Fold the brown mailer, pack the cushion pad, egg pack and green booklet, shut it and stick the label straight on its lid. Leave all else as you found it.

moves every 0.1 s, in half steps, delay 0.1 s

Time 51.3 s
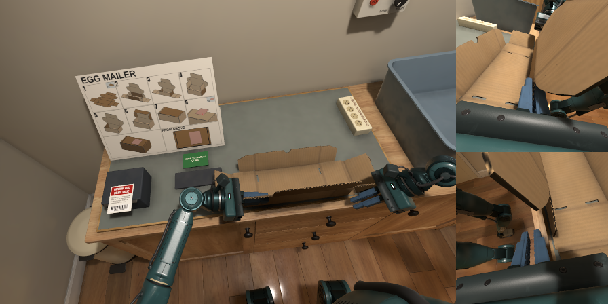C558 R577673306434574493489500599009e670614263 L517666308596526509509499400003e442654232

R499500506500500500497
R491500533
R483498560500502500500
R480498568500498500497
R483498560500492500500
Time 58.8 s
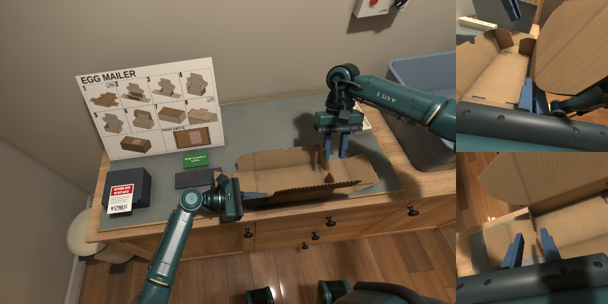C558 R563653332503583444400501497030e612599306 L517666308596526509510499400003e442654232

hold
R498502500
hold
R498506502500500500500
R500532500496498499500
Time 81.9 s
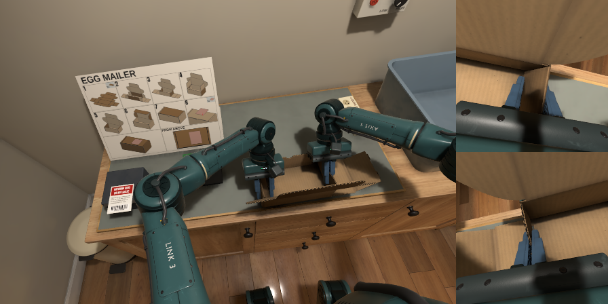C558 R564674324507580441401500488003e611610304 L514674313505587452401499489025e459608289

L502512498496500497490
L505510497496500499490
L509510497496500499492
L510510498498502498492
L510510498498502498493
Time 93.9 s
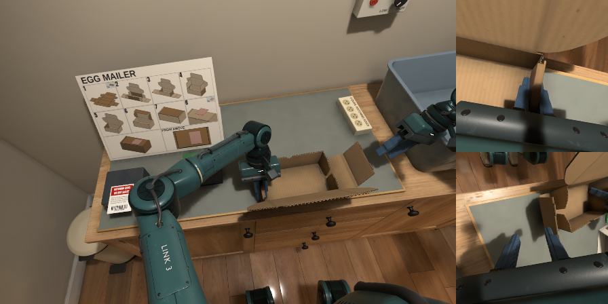C558 R599657334445582486419443488044e664601277 L512677313506589455401500489010e457608287

R453544487488492512500
R475522492
hold
hold
R500502502498500500500
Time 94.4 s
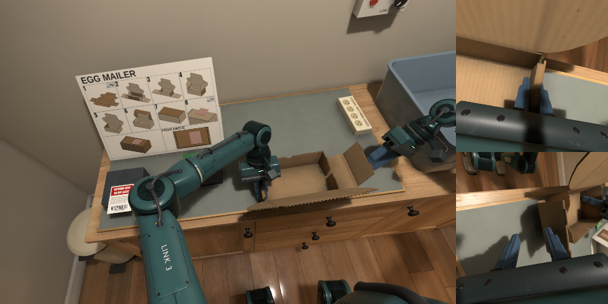C558 R592665332439576478424436489044e661605279 L512677313505589455401500489010e457608287

hold
hold
R469498493498498500500e490494513
R437496487494496499500e478494525
R422490482490492499500
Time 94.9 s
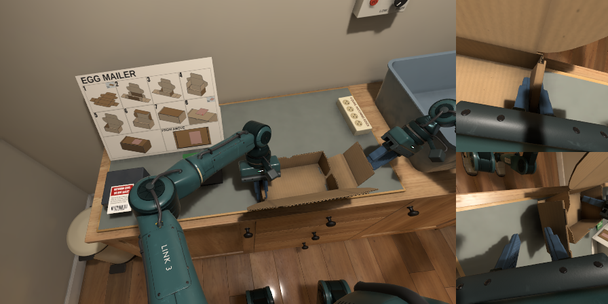C558 R588664331439576476424436489044e659604282 L512677313505589455401500489010e457608287

R428490481486488496500
R432492482485486494500
R436498482485488490500
R444504483490490486500
R452506485492492485500
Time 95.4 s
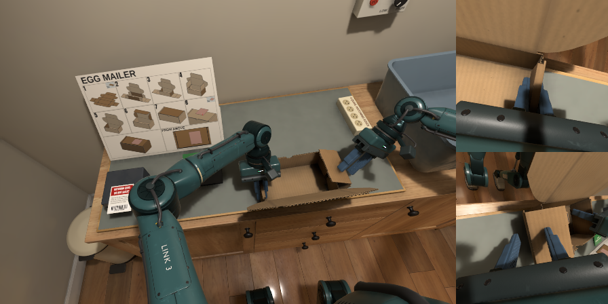C558 R570662326446575462422439489044e647604292 L512677313505589455401500489010e457608287

R460508484492494485500
R466508485493494481500
R477514489495494469500e449476533
R489520490495494455500 Le510508503
R497524491494494446500
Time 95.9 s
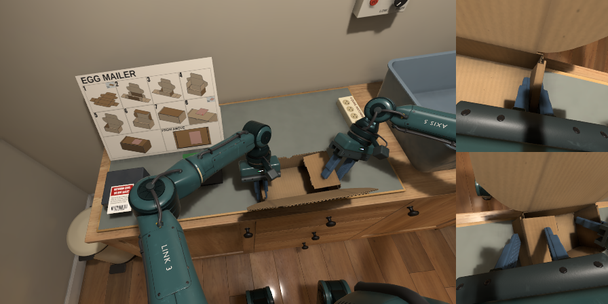C558 R561664322465582455411456488044e635600300 L512677313505589455401500489010e457608288

R499528492494494446500
R499534492493496450500
R499534492494498459500
R501530494498500471500
R501522496500500484500
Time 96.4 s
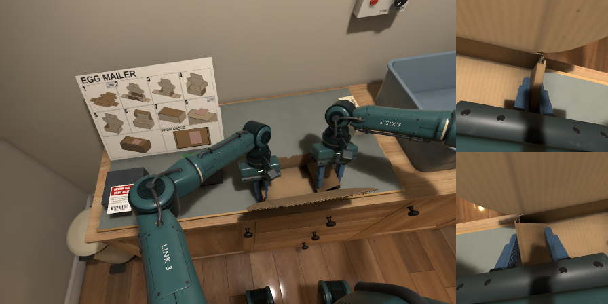C558 R561671320503587450401495486044e617599305 L512677313506589455401500489010e457608288

R502512498
hold
hold
hold
R508508503500500500460
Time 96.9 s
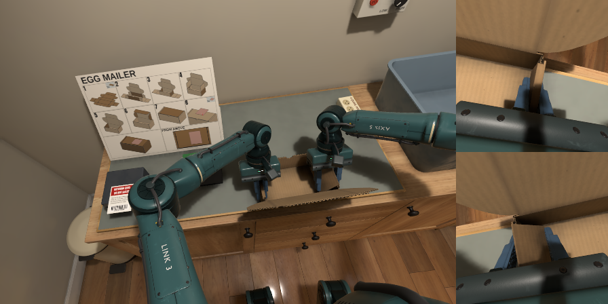C558 R561673319507587451401500486044e616599306 L512677313505589455401500489010e457608288

R516516502500500500460
R522516503498500498462
R522518503
R516516502
R510516501
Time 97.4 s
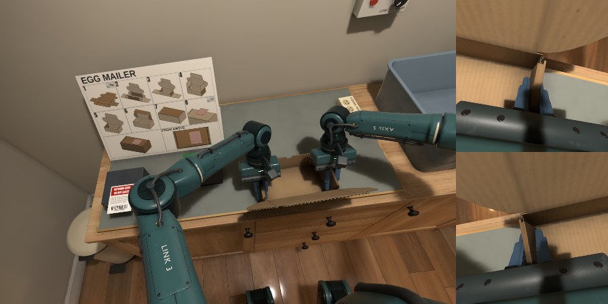C558 R565674320507588452401500486009e618599305 L512677313506589455401500489010e457608288

hold
hold
hold
hold
R502518502496500499507
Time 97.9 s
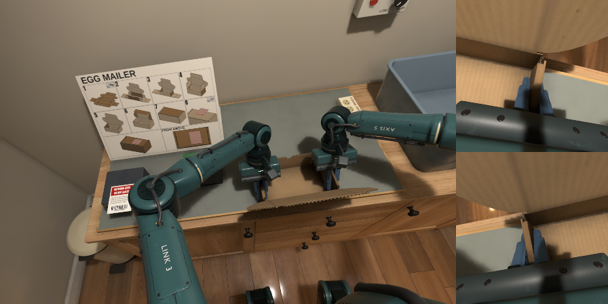C558 R565674320507588452401500486008e618599305 L512677313506589455401501489010e457608288

R500522502
R500528500
R500532500498500500507
R500534500
R500536500496500499507
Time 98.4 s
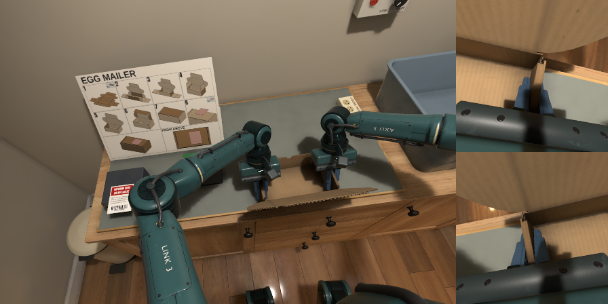C558 R565674320507588453401501486009e618600305 L512677313506589455401500489010e457608288

hold
R500532498
hold
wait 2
R500530498492500501515
R500530498490500500507
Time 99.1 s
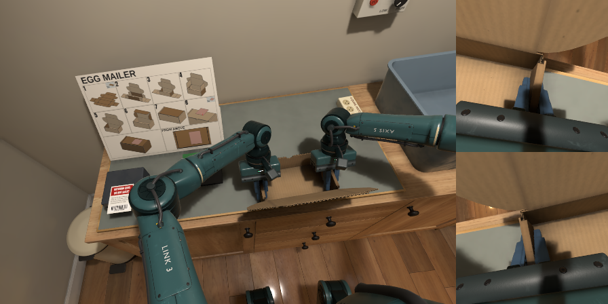C558 R564675320507589455401500486010e618600305 L512677313506589455401500489010e457608288

R501530496490500499500
hold
hold
hold
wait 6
R503524494484500496508 L497516493490500500540
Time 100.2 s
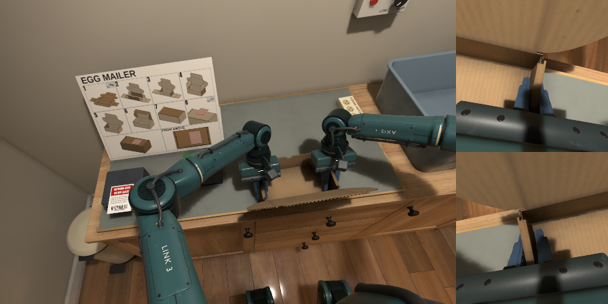C558 R564676321505590457401499486016e619600305 L512676313506589455401500489010e457608288

L497516493490500500540
L497516493490500499540
L497516493490500499540
R503524492 L497516493490500499540
L497518493492500501532
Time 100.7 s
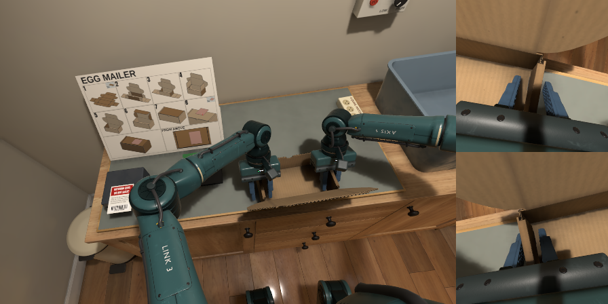C558 R564676321505590457401500487024e619600305 L512676313506589454401500489049e457608288

hold
hold
L499516494490500499500
hold
R503518496 L496512497
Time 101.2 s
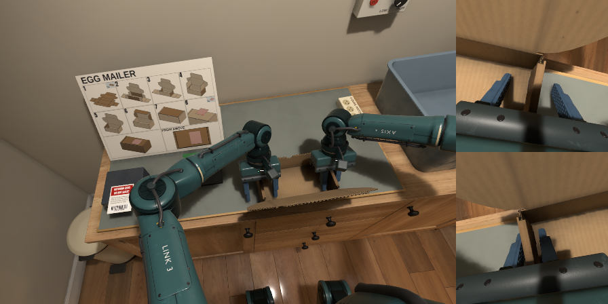C558 R564676321505590457401500487024e619600305 L512676313505589454401500488072e457608288

R502510502 L496502501
R500490514 L496482514
R498464528 L496458528
R497440536490498499500 L495438536
R494426540 L494430538
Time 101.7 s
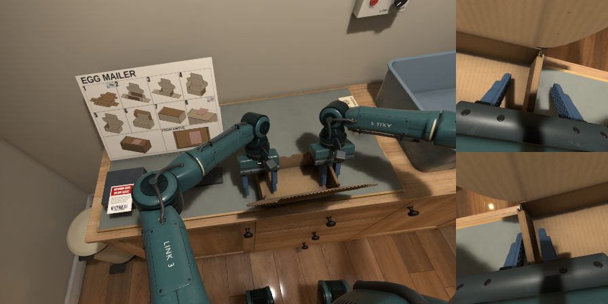C558 R564669326507588452401500486024e615598306 L511669318506587451401500488072e459605289

R494428542 L496430538
R494430542 L496434540e523462511
R517434533 L483446532505518497500
R556440517 L460466522514546490500
R592452506e571462486 L443484514520568485500
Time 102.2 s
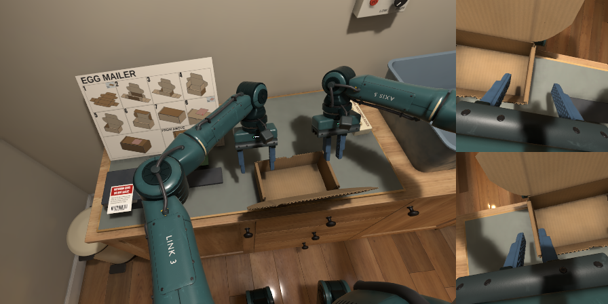C558 R568651334507587451401500486024e614590306 L507653326502589454400504503072e462597291

R609464502e582472482 L437496513523576483500
R613474501e580482478 L437502515523576481500
R613480501e575486475 L439506515523576481500
R605486502 L441506515523576483500
R587490503 L441506513523576483500
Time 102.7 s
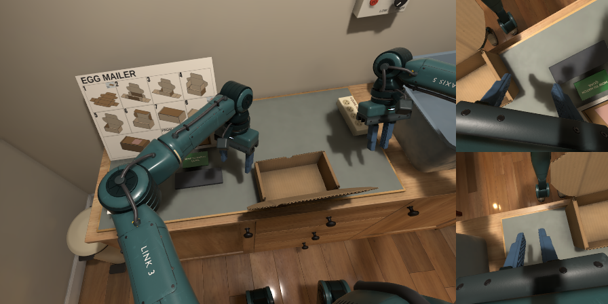C558 R596644335507587451401500486024e634585300 L491653330492597476427511567072e448594285

R559494501 L443508516523576483500e439496459
R526498500 L443512516523576483500e440496455
L450516513520570485500
L458524510516556486500
L473524506511536492500
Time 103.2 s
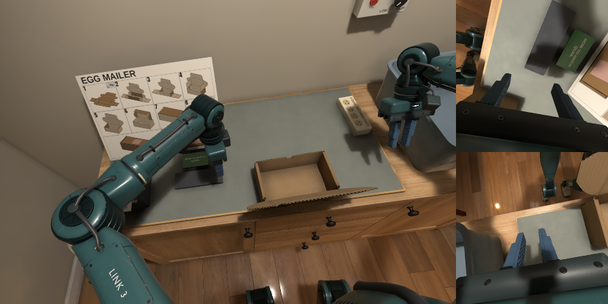C558 R604643335507587451401500486024e638585298 L477657333499600497482502598072e434595274

L488512502507516497500
hold
L502500500
hold
hold
hold
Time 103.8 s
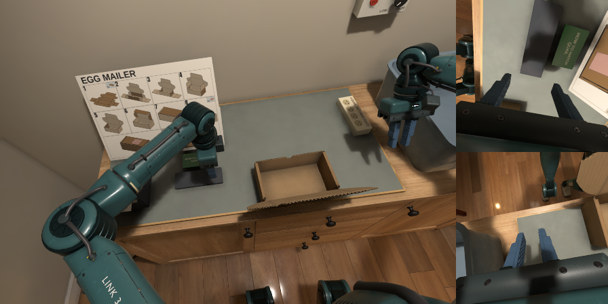C558 R604643335507587451401500486024e638585298 L476658333500600500489500599072e433596272

hold
R500500498
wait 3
L499536504500502500510
L499572506
L497590504
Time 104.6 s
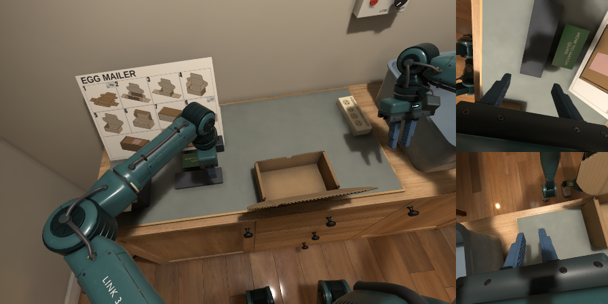C558 R604643335507587451401500486024e639585298 L476663334500600500490500599079e434599273

L497584504500500500500
R500500500 L500564502
L500540502
L500516502
L500506500
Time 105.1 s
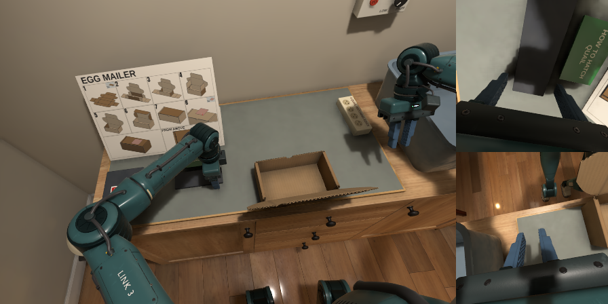C558 R604643335507587451401500486024e639585298 L476680335500600500490500599082e436606273

hold
hold
L500500500500500500497
hold
L500500500500500500497
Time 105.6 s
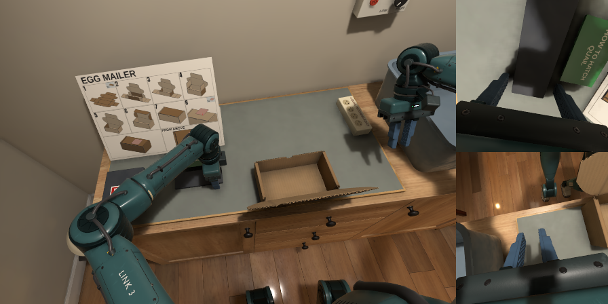C558 R604643335507587451401500486024e639585298 L476680335500600500490500599079e436606273

hold
L500500500500500500497
hold
L500500500500500500497
hold
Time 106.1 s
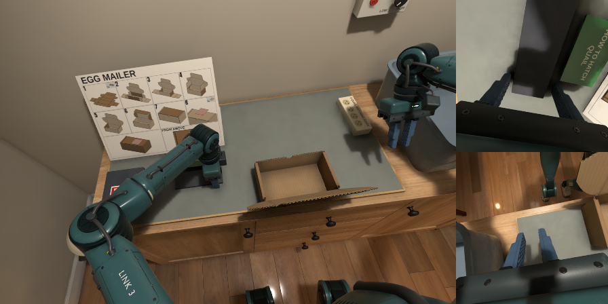C558 R604643335507587451401500486024e639585298 L476680335500600500490500599071e436606273

L500500500500500500497
hold
L500500500500500500497
hold
L500500500500500500497
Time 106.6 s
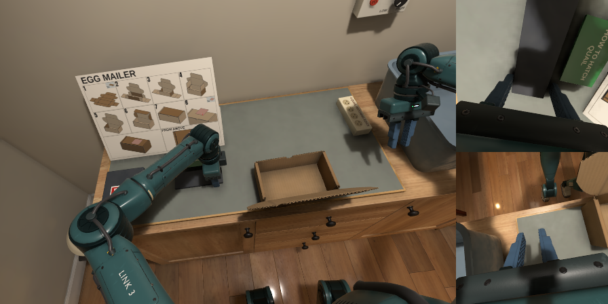C558 R604643335507587451401500486024e639585298 L476680335500600500490500599065e436606273

hold
L500500500500500500497
hold
L500500500500500500497
hold
L500500500500500500497
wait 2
L500486500
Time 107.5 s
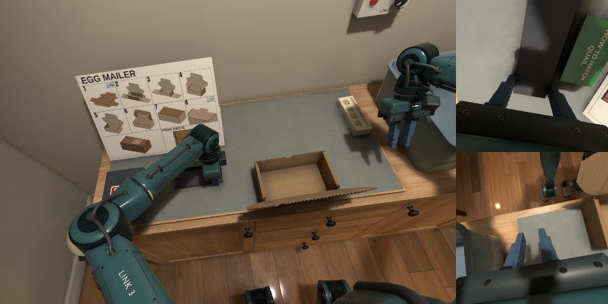C558 R604643335507587451401500486024e639585298 L476680335500600500490500599057e436606273

L502466498e496480499
L514428498e496464501
L531398495e499454506
L564396491e513454518
Re498496502 L593414490
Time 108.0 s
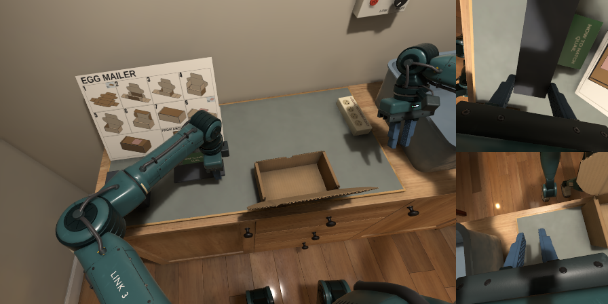C558 R604643335507587451401500486024e639585298 L483661334500600501490499599057e436597275

L615440487498498500500
L625460486
L630482483498498500500
L632490485
L632500485500498500500
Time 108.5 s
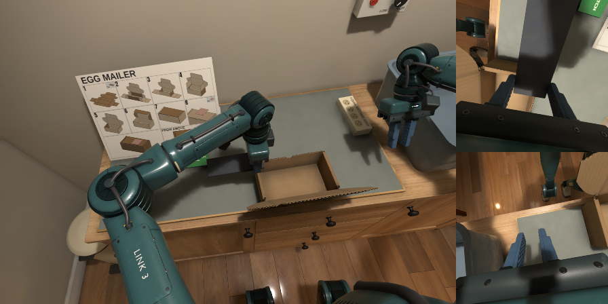C558 R604643335507587451401500486024e638584298 L515651330500600500488500599057e453593287

L632504483
L632510483500498498500
L627514487500498498500e601508525
L605524489e590506518
L574530491
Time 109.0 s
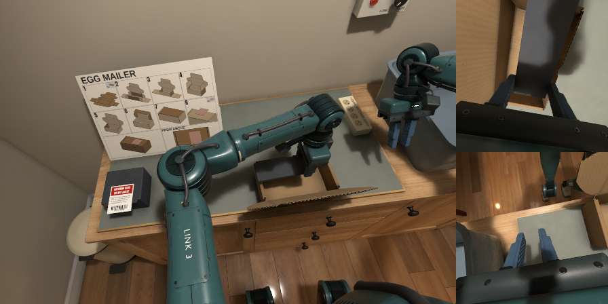C558 R604643335507587451401500486024e638584298 L547654327500600500487500599057e479595296

L537524495
hold
hold
hold
L500526500
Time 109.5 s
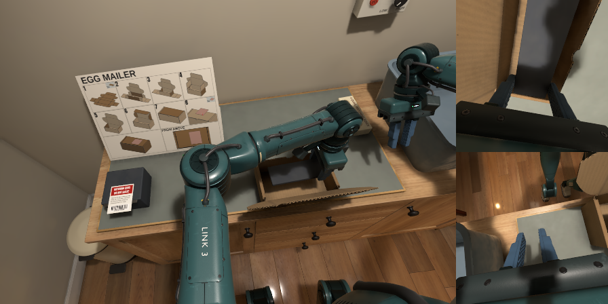C558 R604643335507587451401500486024e638584298 L552657326500600500486500599057e483596296

L500552502
L500566502
L500564502
L500562500
L500560500
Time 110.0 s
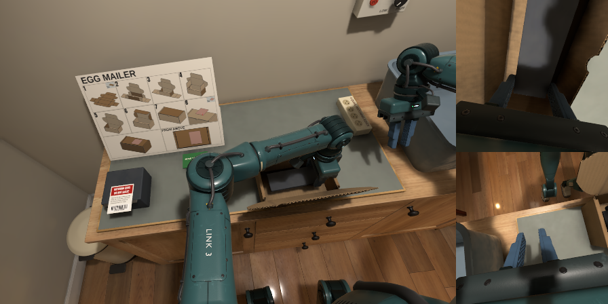C558 R604643335507587451401500486024e638584298 L552673326500600500487500599057e484605295

L500546502
L500530500
L500512500
L500504500
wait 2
R497496562526500504540 L500504500500498500515
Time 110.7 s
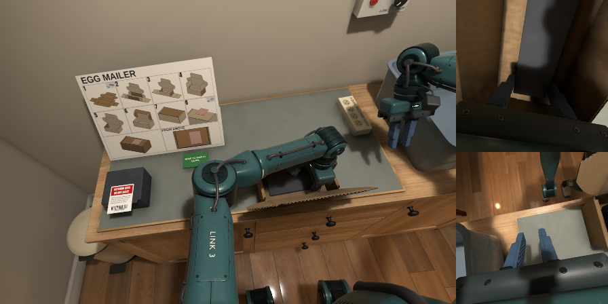C558 R604643335507587451401500486024e638584298 L552679327500600500487500599057e485609295

R494494622551500508540 L500502500
R491498654565498510540 L500490500500500500500
R491508656567498510539e476496511 L500472500e495480503
R493524655567500510500 L500438500e491462505
R494538645564500508500 L500410500e493448507
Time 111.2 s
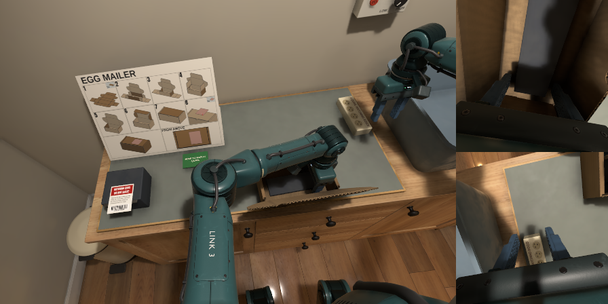C558 R602643367500600495401500485056e631584301 L552676327500600500486500599072e484605295

R494558604548500505500 L500396500
R497562562530500504500 L492398499
R498544528 L455420493
L415444487
L387466485e394480476
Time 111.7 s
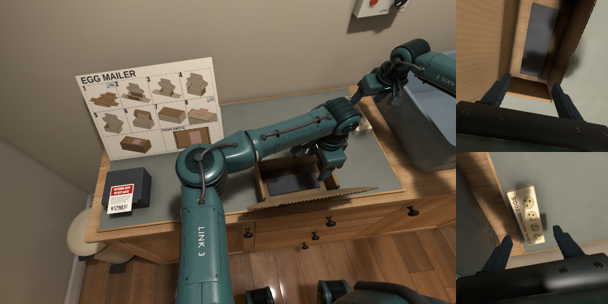C558 R601655386497597524401500485072e628591303 L546652326500600500486500599072e474594295

L383476484e390480467
L381486484
L379488484
L379488484
L379490484
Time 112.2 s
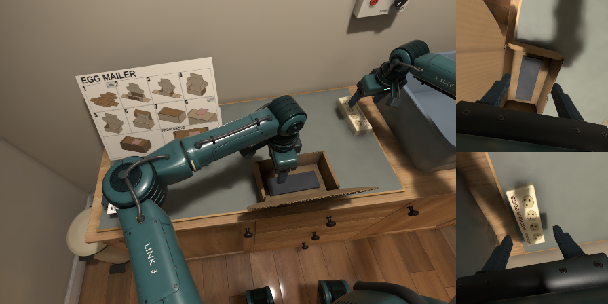C558 R601655386497597524401500485072e628591302 L516646321501600500486500599072e446591283

L381492484e417494435
L381492484e420492427
L379492484
L383492484500500502500
L399492487
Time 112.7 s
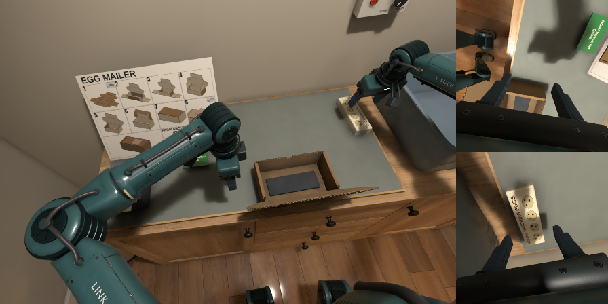C558 R601655386497597524401500485072e628591303 L484644317501600500486500599072e426591264

L423496490
L456498495
hold
hold
hold
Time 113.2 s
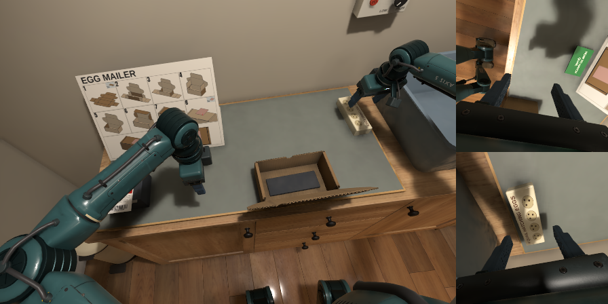C558 R601655386497597524401500485072e628591303 L471643315501600500486500599072e422591258

R504536503502500500508
R507570505
R510590503
R506582503
R502562502
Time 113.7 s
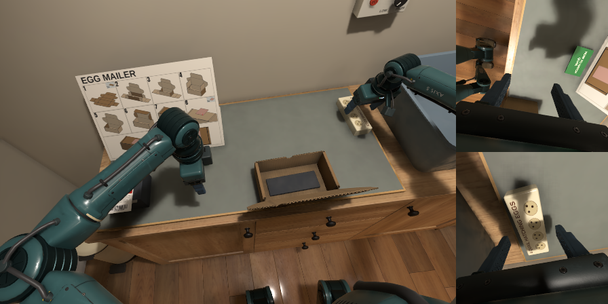C558 R603669387496597524401500485080e626600303 L471643315500600500486500599072e422591258

R500540502
R500518500
hold
hold
hold
